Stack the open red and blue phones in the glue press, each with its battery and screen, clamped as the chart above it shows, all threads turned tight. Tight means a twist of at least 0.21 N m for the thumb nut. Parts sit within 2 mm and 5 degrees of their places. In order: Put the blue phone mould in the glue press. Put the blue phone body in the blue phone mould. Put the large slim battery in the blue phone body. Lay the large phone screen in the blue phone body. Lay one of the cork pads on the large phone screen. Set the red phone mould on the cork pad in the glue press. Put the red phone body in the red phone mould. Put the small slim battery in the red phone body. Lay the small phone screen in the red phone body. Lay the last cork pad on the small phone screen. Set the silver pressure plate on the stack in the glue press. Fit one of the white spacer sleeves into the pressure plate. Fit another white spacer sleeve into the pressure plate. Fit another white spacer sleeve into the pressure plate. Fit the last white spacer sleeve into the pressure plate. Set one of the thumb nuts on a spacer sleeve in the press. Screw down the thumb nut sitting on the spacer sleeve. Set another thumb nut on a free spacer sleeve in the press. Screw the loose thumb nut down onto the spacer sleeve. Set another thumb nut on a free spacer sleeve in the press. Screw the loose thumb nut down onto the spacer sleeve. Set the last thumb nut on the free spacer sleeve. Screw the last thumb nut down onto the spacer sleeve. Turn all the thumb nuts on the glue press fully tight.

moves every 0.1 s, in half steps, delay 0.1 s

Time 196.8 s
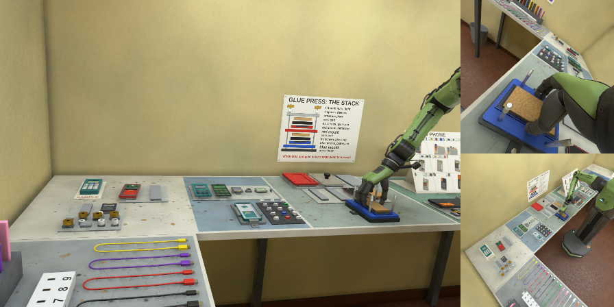C513 R641609556500600497403499478062t515508624i524585626m506585625r490540566e711514597

R500460500e500462500
R500448500500500500500e489448505
R500444500e487444506
R503448501e495450502
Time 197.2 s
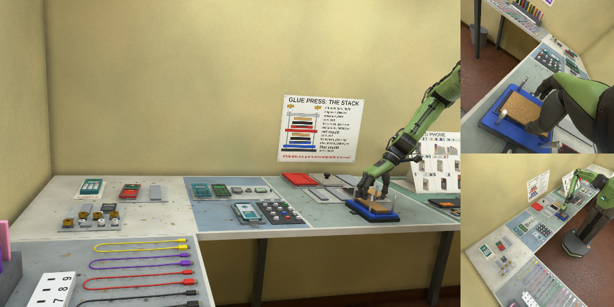C513 R641600556500600497402499478062t515508624i524585626m506585625r490540566e709504598

R503450503e498454501
R503452503e502456499
R503458501e511464495
R503474501e518478492
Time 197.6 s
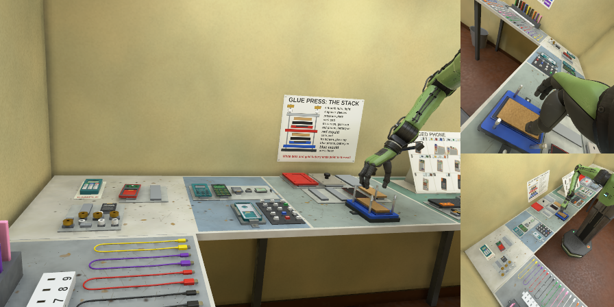C513 R641590556500600497402499478062t515508624i524585626m506585625r490540566e710494598

Re511494495
hold
hold
hold
